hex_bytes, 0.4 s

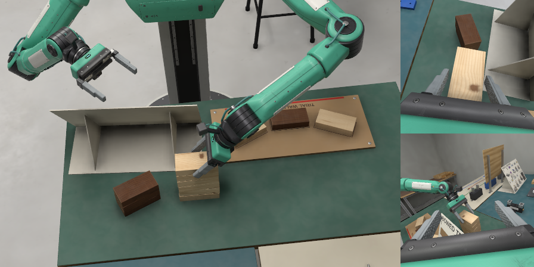R -283 1146 1076, 76 15 -63, -64 4 -77, 110. L -80 1360 960, -63 78 -5, -7 0 100, 74. Base. Camera 1516, -4 79 61, 100 5 0

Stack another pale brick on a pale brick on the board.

80080080080080080000083780A7AD800800800905800800800
